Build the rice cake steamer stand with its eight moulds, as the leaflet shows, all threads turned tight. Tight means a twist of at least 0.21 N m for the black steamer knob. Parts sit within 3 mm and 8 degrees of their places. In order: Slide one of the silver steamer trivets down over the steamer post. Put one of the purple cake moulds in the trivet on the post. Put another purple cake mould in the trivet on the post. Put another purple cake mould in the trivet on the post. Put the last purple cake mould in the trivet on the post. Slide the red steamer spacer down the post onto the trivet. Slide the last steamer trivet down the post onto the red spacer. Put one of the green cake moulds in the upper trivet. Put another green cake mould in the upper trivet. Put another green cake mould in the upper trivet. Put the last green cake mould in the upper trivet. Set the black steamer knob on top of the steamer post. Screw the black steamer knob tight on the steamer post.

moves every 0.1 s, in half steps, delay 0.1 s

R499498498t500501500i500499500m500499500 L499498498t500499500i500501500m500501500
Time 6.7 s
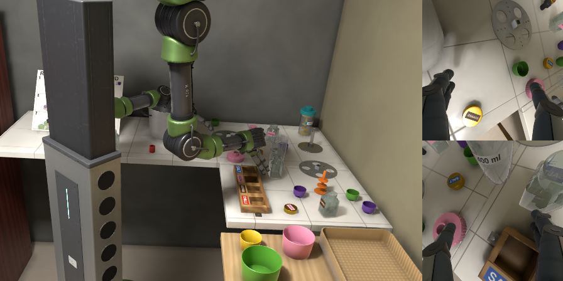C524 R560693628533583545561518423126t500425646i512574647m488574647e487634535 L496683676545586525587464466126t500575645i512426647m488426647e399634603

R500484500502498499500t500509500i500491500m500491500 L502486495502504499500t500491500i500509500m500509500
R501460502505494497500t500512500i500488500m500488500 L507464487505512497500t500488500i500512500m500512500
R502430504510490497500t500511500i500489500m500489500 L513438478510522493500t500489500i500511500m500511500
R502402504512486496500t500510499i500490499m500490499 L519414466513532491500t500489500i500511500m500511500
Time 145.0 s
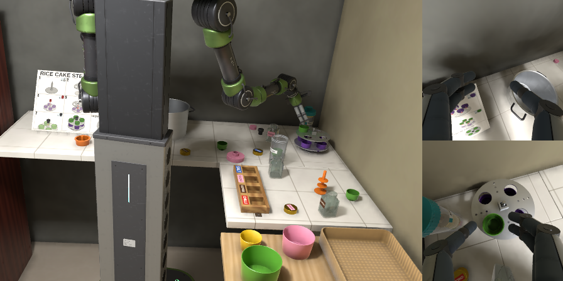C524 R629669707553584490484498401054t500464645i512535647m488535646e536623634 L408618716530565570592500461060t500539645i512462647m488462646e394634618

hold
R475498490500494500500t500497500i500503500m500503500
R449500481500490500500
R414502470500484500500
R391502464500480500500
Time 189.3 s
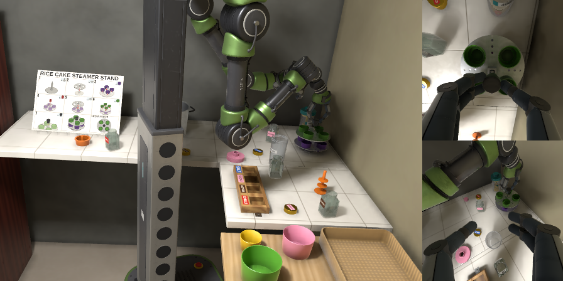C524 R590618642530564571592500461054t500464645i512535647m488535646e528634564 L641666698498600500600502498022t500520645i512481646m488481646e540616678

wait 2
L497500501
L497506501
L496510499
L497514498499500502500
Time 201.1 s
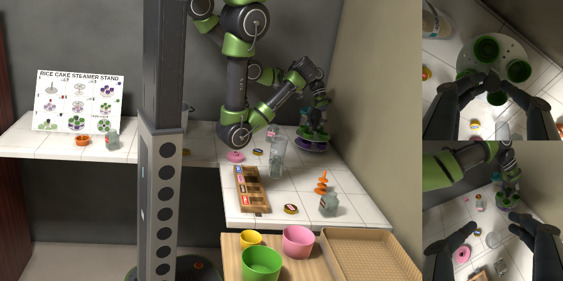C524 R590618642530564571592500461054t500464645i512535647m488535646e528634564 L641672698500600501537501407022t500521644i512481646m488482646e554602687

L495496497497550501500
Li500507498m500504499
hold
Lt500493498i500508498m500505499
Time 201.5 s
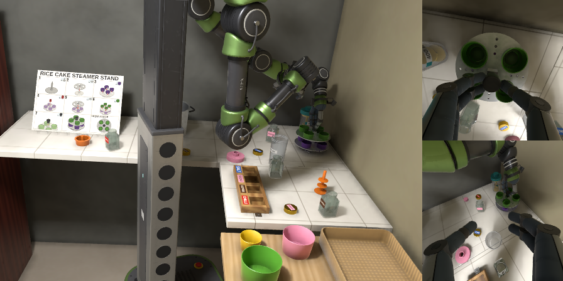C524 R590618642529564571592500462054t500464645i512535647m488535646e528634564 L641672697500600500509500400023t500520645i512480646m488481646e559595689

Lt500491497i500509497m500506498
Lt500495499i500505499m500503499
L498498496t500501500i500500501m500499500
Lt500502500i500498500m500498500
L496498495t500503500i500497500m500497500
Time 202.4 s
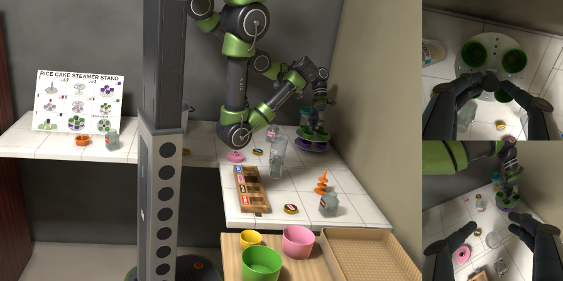C524 R590618642529564571592500462054t500464645i512535647m488535646e528634564 L641673697500600501525501403035t500527645i512473646m488475646e553602687

L497496501498372499500i500498500
L498496499498368499500t500502501
L498496499499368497500
L501496498499366497500
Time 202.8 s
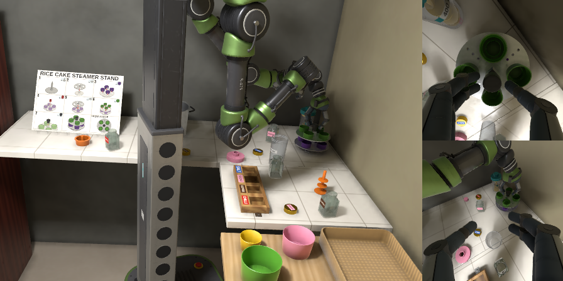C524 R590618642529564571592500462054t500464645i512535647m488535646e528634564 L640672697499600501581501442043t500530645i512470646m488471647e543613682

L501496498501390496500
L501496498501428496500
hold
hold
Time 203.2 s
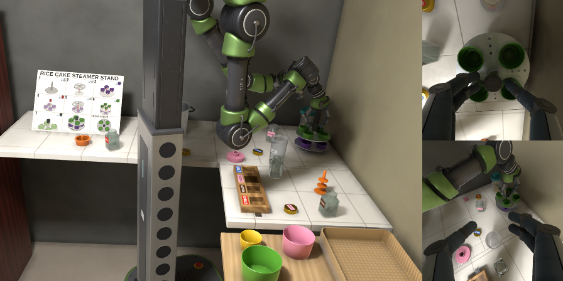C524 R590618642529564571592500462054t500464645i512535647m488535646e528634564 L641672697500600500600500494043t500531646i512470646m488471647e539617678

L498500499500496500500
hold
hold
hold
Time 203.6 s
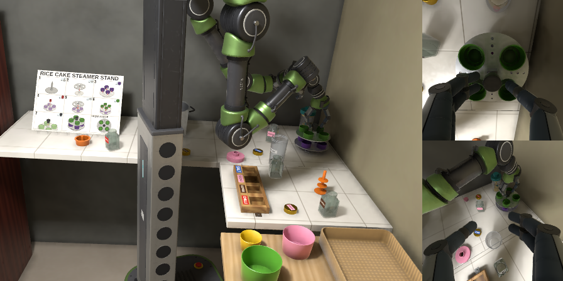C524 R590618642529564571592500462054t500464645i512535647m488535646e528634564 L641672697500600500600500497043t500531646i512470646m488471647e539617678

Lt500495500i500504500m500505500
L497498501t500488500i500512500m500511500
L497498501499500502500t500496499i500503500m500503499
L498498503t500497500i500502500m500503500
Lt500498500i500502500m500501500
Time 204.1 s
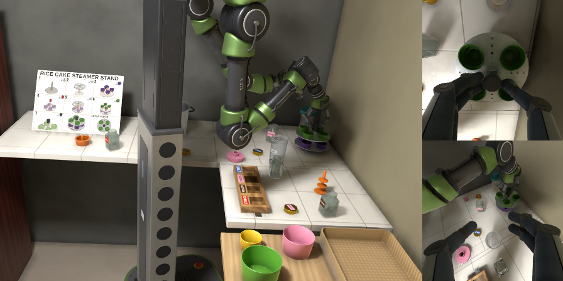C524 R590618642529564571592500462054t500464645i512535647m488535646e528634564 L641672697500600500600500497030t500524645i512477647m488478646e539617678

L499498502500502500500t500493498i500506499m500506499
L499498502500512500500t500497500i500503500m500503500
L498498499500528500500
L497496498500558500500t500494498i500504499m500504499
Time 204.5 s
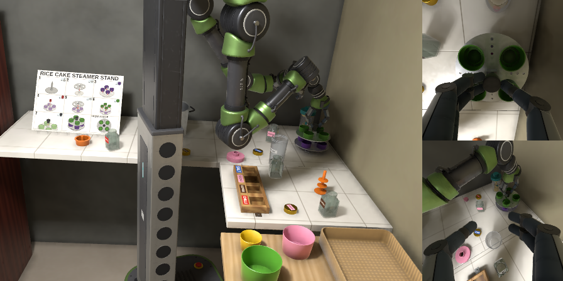C524 R590618642529564571592500461054t500464645i512535647m488535646e528634564 L641672698499600500600501494025t500522645i512479646m488480647e540616679

L497498498500588500500t500488495i500509497m500508497
L497498498500608500500t500486495i500510497m500509497
L497498498498618499500t500486495i500510497m500509497
L496496499498622499500
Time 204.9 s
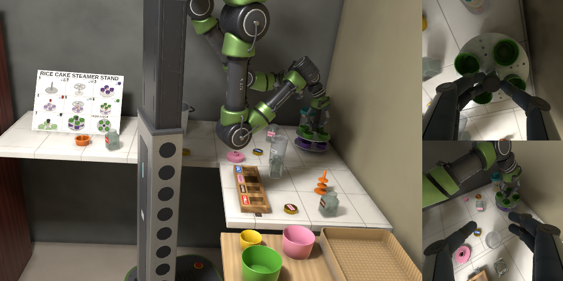C524 R590618642529564571592500461054t500464645i512535647m488535646e528634564 L641672697499600501587502451023t500520645i512480646m488481646e544612682

L496496499498624499500
L496496499498624499500
L496496499498618499500
L497496498497588501500
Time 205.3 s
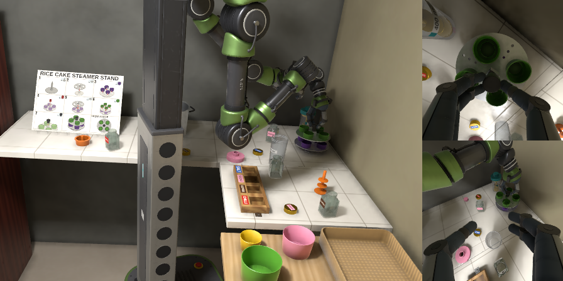C524 R590618642530564571592500461054t500464645i512535647m488535646e528634564 L641672697500600501538501407022t500520645i512480646m488481646e554601687

L497496498
hold
hold
hold
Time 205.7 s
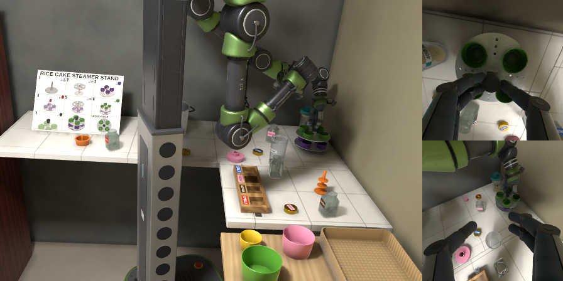C524 R590618642529564571592500462054t500464645i512535647m488535646e528634564 L641672697500600500509500400022t500520645i512480646m488481646e559595689

hold
Lt500494498i500505499m500505499
Lt500501500i500501500m500501500
L497498498499500497500t500502500i500499500m500499500
L497498498499494497500t500503500i500497500m500497500
L497500498498460499500t500503500i500496500m500496500
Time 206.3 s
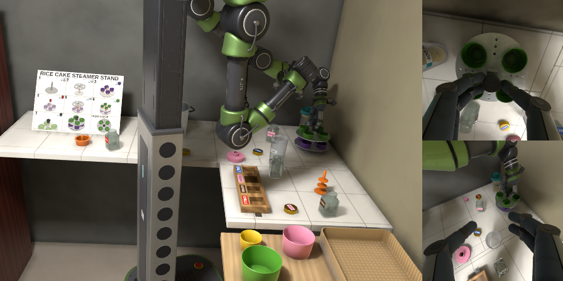C524 R590618642530564571592500462054t500464645i512535647m488535646e528634564 L641672697500600500509500400026t500522645i512478647m488479646e559596689

L498498499500420500500t500507500i500492500m500492500
L498500499500390500500t500507501m500491500
L498498499500374500500i500496500m500494500
L497496498499370497500
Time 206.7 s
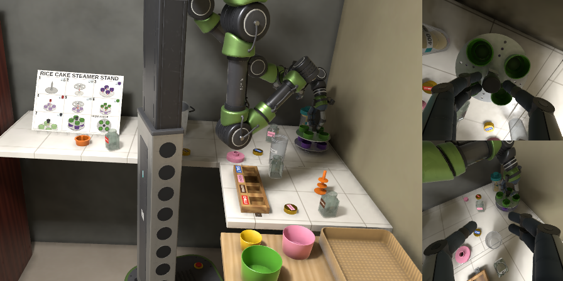C524 R590618642529564571592500462054t500464645i512535647m488535646e528634564 L641672697499600501548501412040t500528645i512471647m488472647e549607685

L498496499499368497500t500502500
L498498499499368497500t500501500
L501498498499374497500
L501498498499408497500
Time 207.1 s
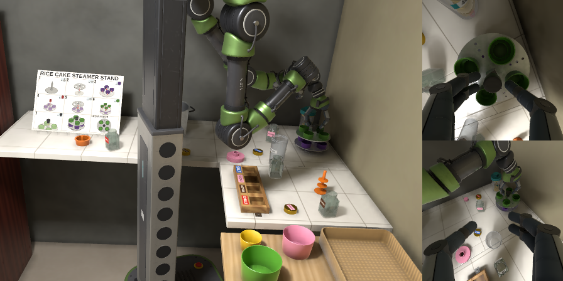C524 R590618642529564571592500462054t500464645i512535647m488535646e528634564 L641672698499600501594501465043t500530646i512471647m488470647e541615680

hold
hold
hold
L497498498500498500500
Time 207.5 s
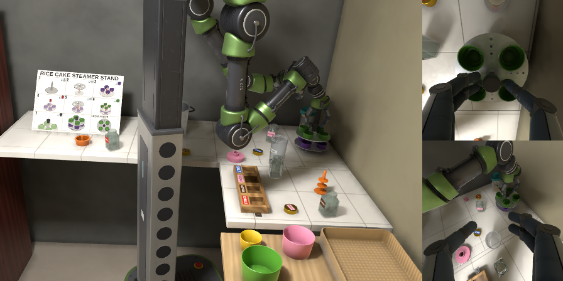C524 R590618642529564571592500462054t500464645i512535647m488535646e528634564 L641672698500600500600500496043t500530646i512471647m488470647e539617678

hold
hold
hold
L497498501t500491500i500508500m500508500
Lt500498500i500501500m500501500
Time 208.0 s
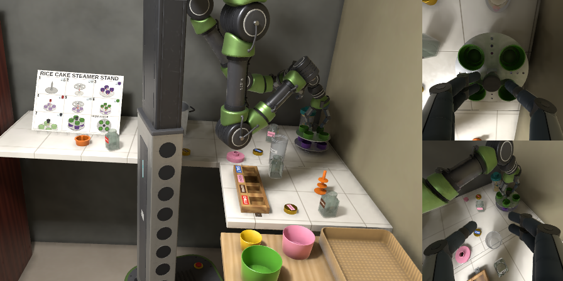C524 R590618642529564571592500462054t500464645i512535647m488535646e528634564 L641672697500600500600500496040t500529646i512472647m488471647e539617678

Lt500493498i500505499m500505499
Lt500495500i500505500m500505500
L499498502t500495500i500505500m500505500
Lt500497501
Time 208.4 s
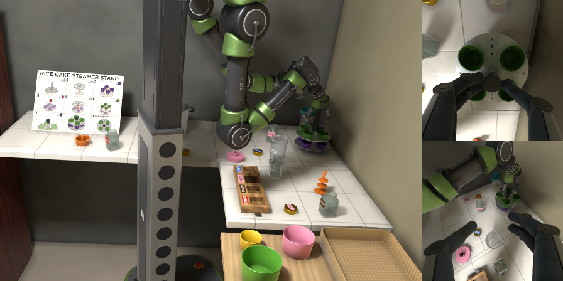C524 R590618642529564571592500462054t500464645i512535647m488535646e528634564 L641672698500600500600500496028t500522645i512478646m488477646e539617678

L499498502500510500500t500501500i500504500m500505500
L497498501500526500500t500496499i500503499m500502499
L497500498500558500500t500491497i500507498m500506498
L497500498500588500500t500485495i500510497m500508497
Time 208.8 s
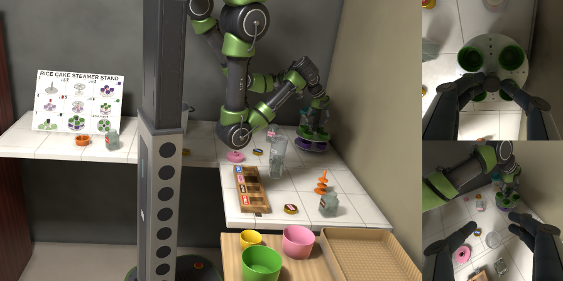C524 R590618642530564571592500462054t500464645i512535647m488535646e528634564 L641672698500600500599500484024t500521645i512480646m488480646e540616679

L497500498500608500500
L497498498500618500500i500510497m500508498
L497498498498622499500
L496498499498624499500
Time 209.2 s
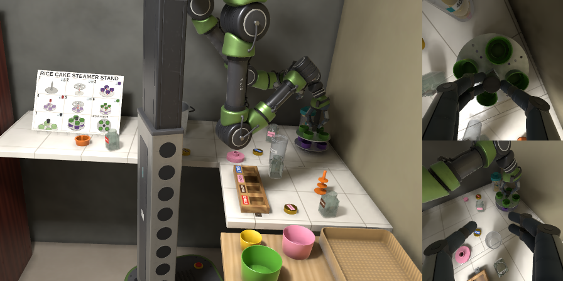C524 R590618642530564571592500461054t500464645i512535647m488535646e528634564 L641672697499600501572501431022t500520645i512480646m488481646e546611684

L496498499498624499500
L496498499497618501500
L496498499497586501500
L496498499497550501500
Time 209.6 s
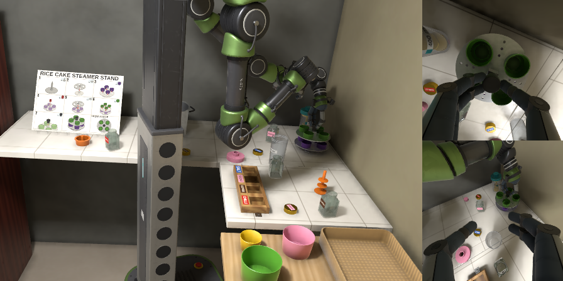C524 R590618642530564571592500461054t500464645i512535647m488535646e528634564 L641672697500600501518501402022t500520645i512480646m488480646e557598688

hold
hold
hold
hold
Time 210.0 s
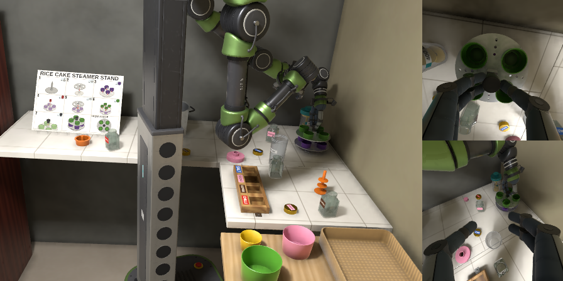C524 R590618642530564571592500462054t500464645i512535647m488535646e528634564 L641672697500600500509500400022t500520645i512480646m488481646e559595689

Lt500494498i500505499m500504499
L497498498t500501500i500501500m500501500
L495498497t500502500i500499500m500498500
L495500497500494500500t500502500i500497500m500497500
L495500497502460501500t500503500i500496500m500496500
L497500498502422501500t500508500i500492500m500492500
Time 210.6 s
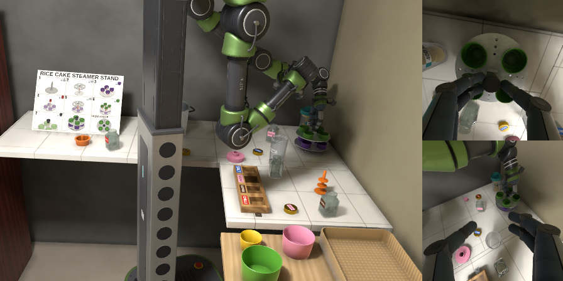C524 R590618642529564571592500462054t500464645i512535647m488535646e528634564 L641672697500600500514500401028t500522645i512477647m488478646e558597689

L497498498500390500500i500492500
L498496499499374497500i500495500
L498496499499370497500t500503500
L498498499499368497500
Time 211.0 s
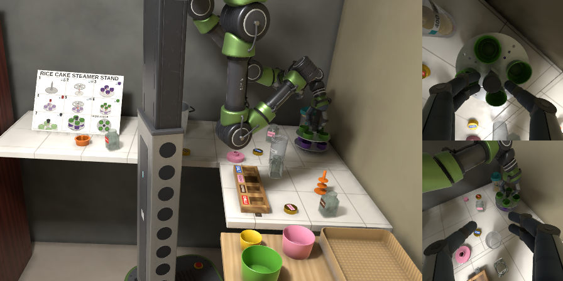C524 R590618642529564571592500462054t500464645i512535647m488535646e528634564 L641673698499600501569501428042t500530645i512471647m488471646e546610684

L500498500499368497500
L501498498499374497500
L501496498499408497500
hold
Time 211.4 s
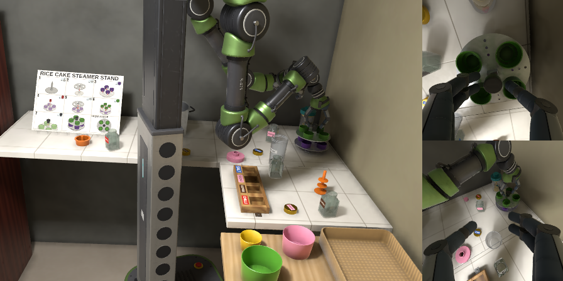C524 R590618642529564571592500462054t500464645i512535647m488535646e528634564 L641672698499600500599501487043t500530645i512471647m488471646e540616679

hold
L498498499
L498500499500498500500
hold
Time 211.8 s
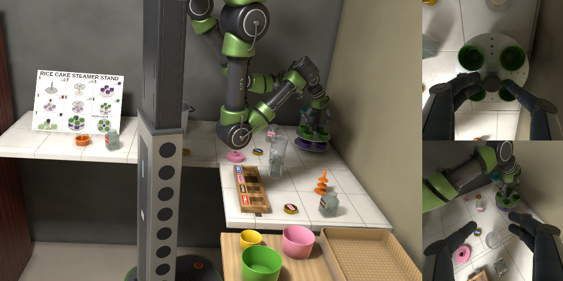C524 R590618642529564571592500462054t500464645i512535647m488535646e528634564 L641672698500600500600500496043t500530645i512471647m488471646e539617678

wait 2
Lt500492500i500508500m500508500
L497496501t500499500i500501500m500500501
Lt500495499i500505499m500504500
Lt500496500i500505500m500505500
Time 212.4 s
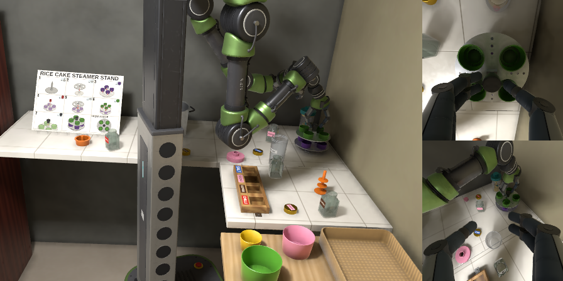C524 R590618642529564571592500462054t500464645i512535647m488535646e528634564 L641672698500600500600500496036t500527645i512474647m488474647e539617678

L497496501t500496501i500505500m500505500
Lt500497501i500504500m500505500
L497496501500510500500t500496500i500504500m500505500
L498498499500526500500t500496499m500503499
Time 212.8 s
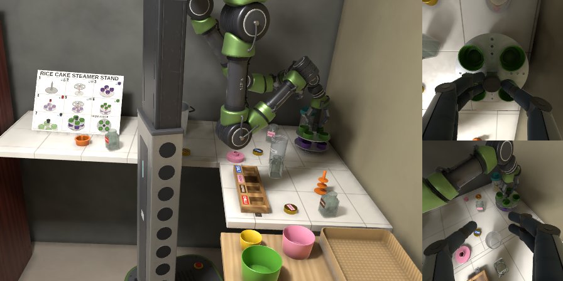C524 R590618642529564571592500462054t500464645i512535647m488535646e528634564 L641672698500600500600500496027t500523646i512479646m488479647e539617678

L498498499500558500500t500491497i500507498m500506498
L498498499500588500500t500487495i500510497m500509497
L497498498500608500500t500487495i500511496m500509497
L497498498498618499500t500487495m500509497
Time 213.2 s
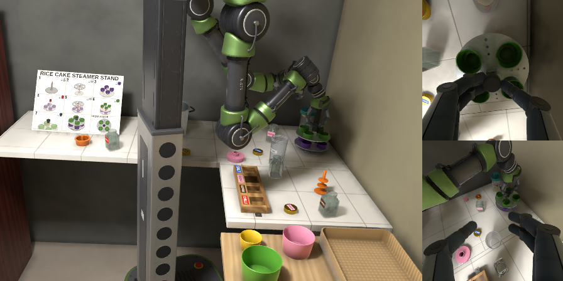C524 R590618642529564571592500461054t500464645i512535647m488535646e528634564 L641672698499600500594501465023t500521645i512481646m488481646e542614681

L497498498498622499500
L497498498498624499500
L497498498498624499500t500488496
L497496498498618499500
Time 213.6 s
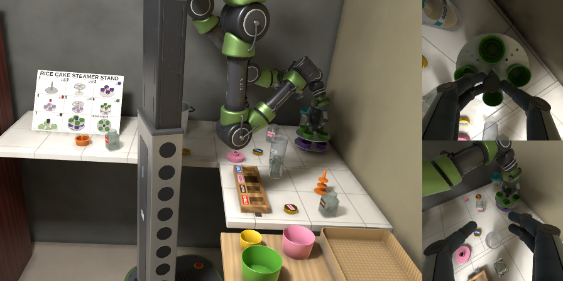C524 R590618642530564571592500461054t500464645i512535647m488535646e528634564 L641672697499600501553502415022t500520644i512481646m488481646e551605686

L497496498497586498500
hold
L497496498498520499500
hold
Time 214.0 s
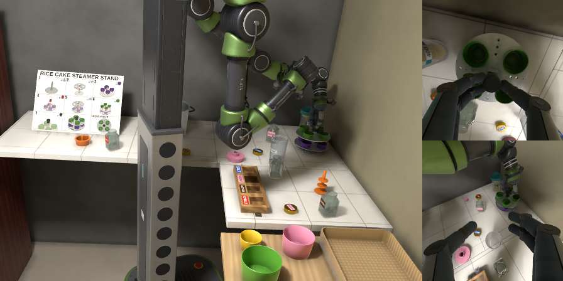C524 R590618642529564571592500462054t500464645i512535647m488535646e528634564 L641672697500600500511500401022t500520644i512481646m488481646e558596689

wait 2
L497498498t500494499i500506499m500505499
L498498496t500501500i500501500m500501500
Lt500502500i500499500m500499500
L496500495499494502500t500503500i500497500m500497500
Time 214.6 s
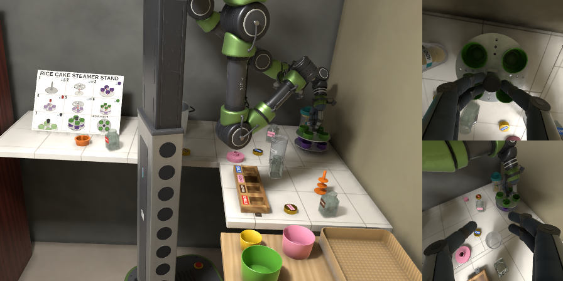C524 R590618642530564571592500462054t500464645i512535647m488535646e528634564 L641672697500600500509500400025t500522645i512479647m488480646e559595689

L498500496499460502500t500503500i500496500m500496500
L499500497500422500500t500507500i500492500m500492500
L498500499500390500500m500491500
L497498498500374500500t500505500m500493500
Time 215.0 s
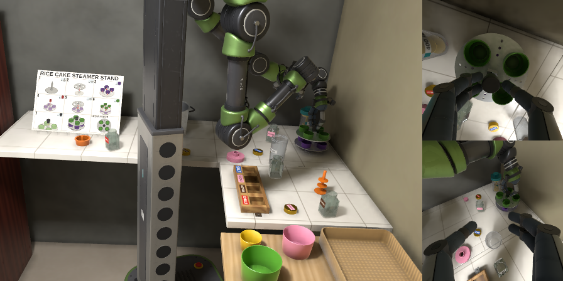C524 R590618642529564571592500461054t500464645i512535647m488535646e528634564 L641673697499600501540501408038t500527645i512472647m488473646e553603687

L497496498500370500500m500497500
L498498499501368498500t500502501
L498498499499368497500
L501498498499374497500
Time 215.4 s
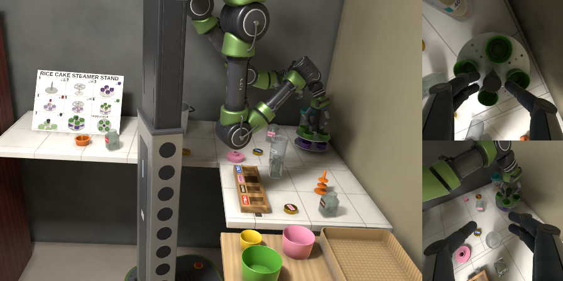C524 R590618642529564571592500462054t500464645i512535647m488535646e528634564 L641673697498600500590502457043t500530646i512470647m488470646e542614681

L501496498501408496500
L501496498
L498498499499478497500
hold
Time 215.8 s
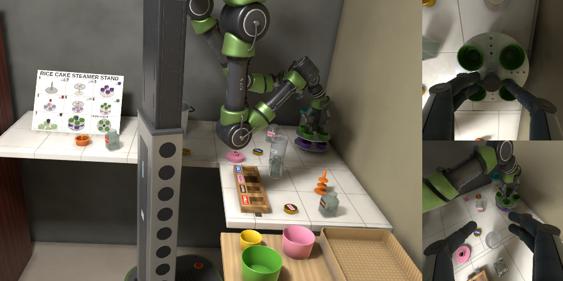C524 R590618642529564571592500462054t500464645i512535647m488535646e528634564 L641672697500600500600500496044t500531646i512470647m488470646e539617678

L498498499500498500500
hold
L498498499
Lt500491500i500509500m500508500
Lt500488500i500512500m500512500
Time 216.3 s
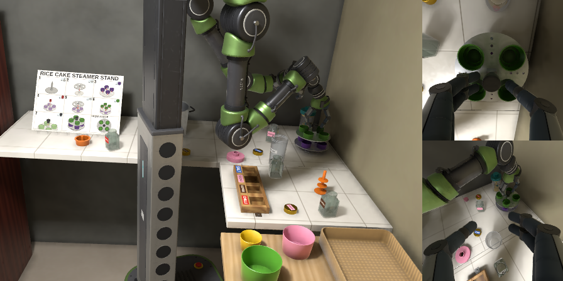C524 R590618642529564571592500462054t500464645i512535647m488535646e528634564 L641672697500600500600500497041t500529646i512472647m488471646e539617678

L497498501t500495499i500504500m500504500
Lt500495498i500504499m500504499
Lt500492497i500506498m500505499
L497498501i500507498
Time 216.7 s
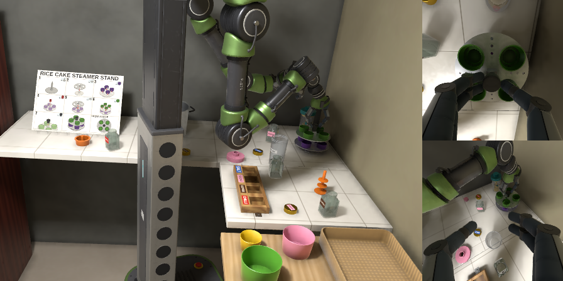C524 R590618642529564571592500462054t500464645i512535647m488535646e528634564 L641672698500600500600500496025t500521645i512478646m488479646e539617678

L497498501502506501500t500495499i500505499m500503500
L497498501502518501500t500494498i500506498m500503499
L497498501500542500500t500493498i500507498m500505498
L496498499500574500500t500492497i500508498
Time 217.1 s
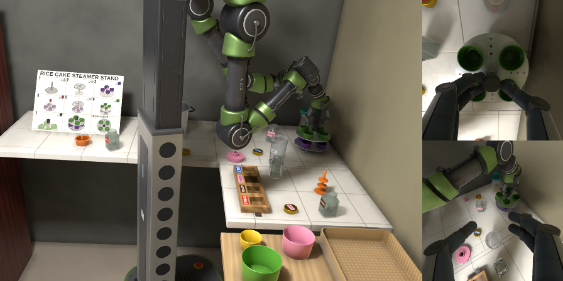C524 R590618642529564571592500461054t500464645i512535647m488535646e528634564 L641672698499600501599501488023t500520645i512479646m488480646e540616679

L496498499500600500500
L496498499500614500500t500491497m500505499
L497498498498620499500t500489497i500508498m500506499
L497498498498624499500t500488496i500509497m500507498
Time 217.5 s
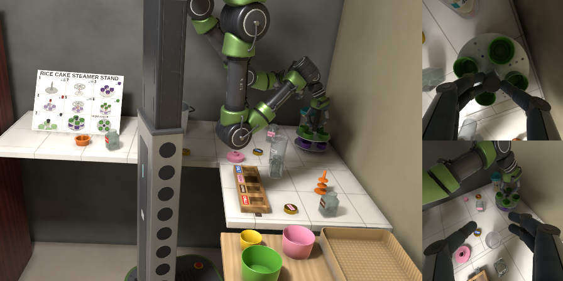C524 R590618642530564571592500461054t500464645i512535647m488535646e528634564 L641672697499600501578502437023t500520644i512480646m488481646e545612683

L497498498498624499500t500487496i500510497
L496498499497624501500t500488496
L496498499497604501500
L496496499497568501500
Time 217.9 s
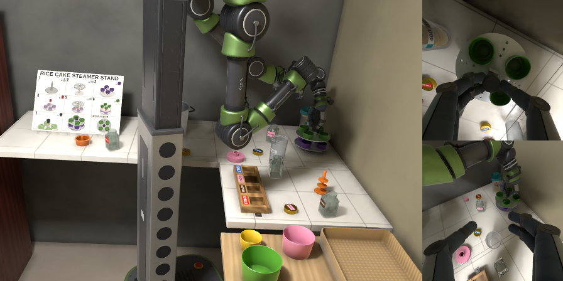C524 R590618642530564571592500461054t500464645i512535647m488535646e528634564 L641672697500600501523501403022t500519644i512480646m488481646e556599688

hold
hold
L496498499500504500500
Lt500490497i500509497
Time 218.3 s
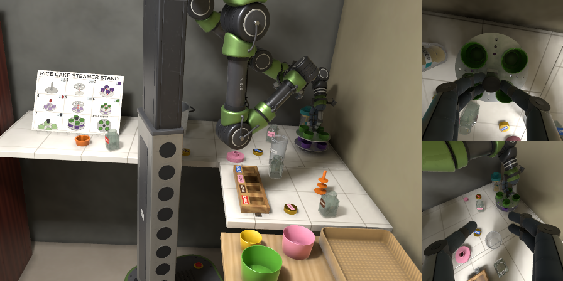C524 R590618642529564571592500462054t500464645i512535647m488535646e528634564 L641672697500600500509500400022t500519644i512480646m488481646e559595689

hold
L498498499t500492497i500507498m500505498
Lt500497499i500502499m500502499
Lt500501500i500499500m500499500
L497498498t500502500i500498500m500498500
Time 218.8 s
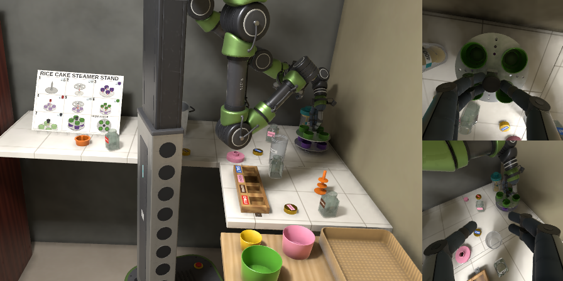C524 R590618642530564571592500462054t500464645i512535647m488535646e528634564 L641672697500600500508500400024t500520644i512479646m488480646e559595689

L497498498500494500500t500503500i500497500m500497500
L498500499500460500500t500504500i500496500m500496500
L498500499500420500500t500507500i500493500m500492500
L498498499500388500500t500507500
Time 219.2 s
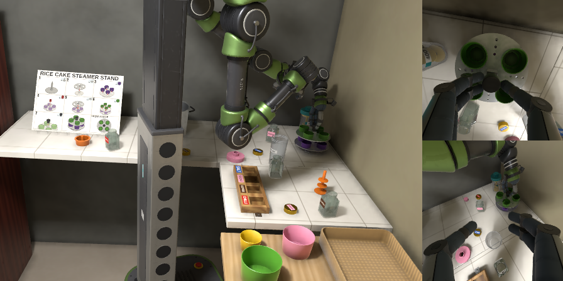C524 R590618642529564571592500462054t500464645i512535647m488535646e528634564 L641673697500600501518501402031t500524645i512475646m488477646e556599688

L497496498498374499500t500505501m500495501
L497496498498370499500t500503501
L497498498499368497500
L498498499499368497500
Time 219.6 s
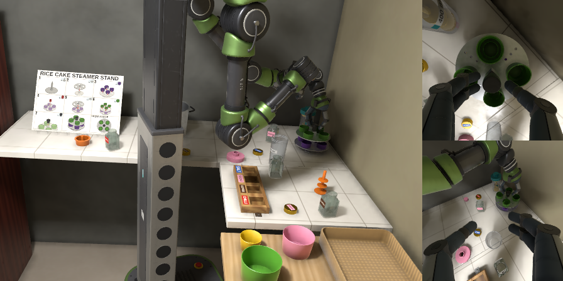C524 R590618642529564571592500462054t500464645i512535647m488535646e528634564 L641673698499600500575501434043t500530645i512471646m488470647e544612683

L501498498499374497500
L501496498499408497500
hold
L499498497501478498500
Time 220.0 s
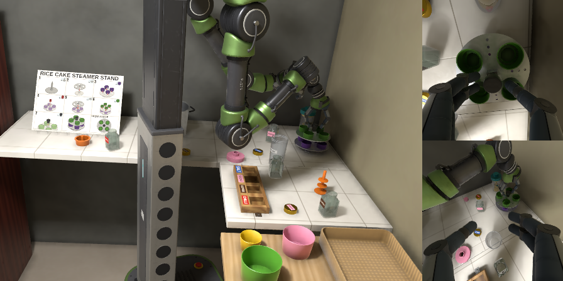C524 R590618642529564571592500462054t500464645i512535647m488535646e528634564 L641673698499600500600501491043t500530646i512470646m488470647e539617678

L498498499
hold
hold
hold
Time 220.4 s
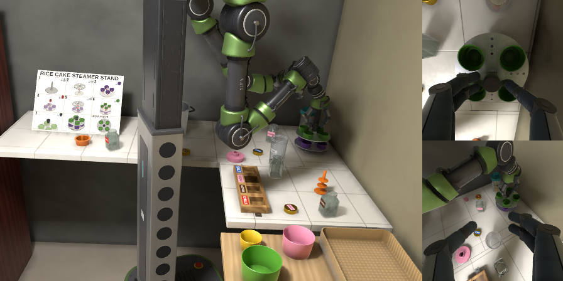C524 R590618642529564571592500462054t500464645i512535647m488535646e528634564 L641672698500600500600500497043t500530646i512470646m488470647e539617678

Lt500491500i500508500m500509500
Lt500498500i500501500m500502500
L497498501t500493498i500505499m500505498
Lt500495500i500505500m500506500
Lt500495500i500504500m500505500
